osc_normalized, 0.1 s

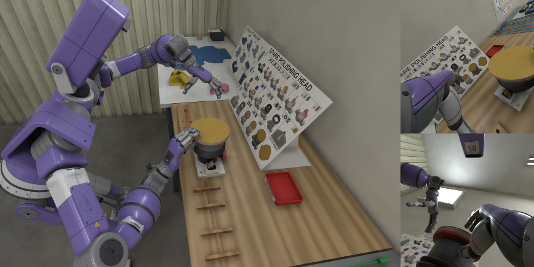R 470 -86 155, 87 50 0, 0 0 100, 43, tips 15 18 124, 21 76 125, 4 76 125, -12 77 122. L 535 129 199, 0 0 -100, -94 35 0, 96, tips 15 27 114, 21 -121 115, 4 -121 116, -13 -122 112. Base. Camera 369 -699 703, 15 75 -65, 98 -17 3

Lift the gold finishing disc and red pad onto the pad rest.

[0.000, 0.000, 0.000, 0.000, 0.000, 0.000, 0.13, 0.000, 0.020, 0.001, 0.000, -0.014, 0.002, 0.000, -0.020, 0.001, 0.000, -0.021, 0.000, 0.000, 0.000, 0.000, 0.000, 0.000, 0.000, -1.00, 0.000, 0.000, 0.000, 0.000, 0.000, 0.000, 0.000, 0.000, 0.000, 0.000, 0.000, 0.000, 0.000, 0.000, 0.000]
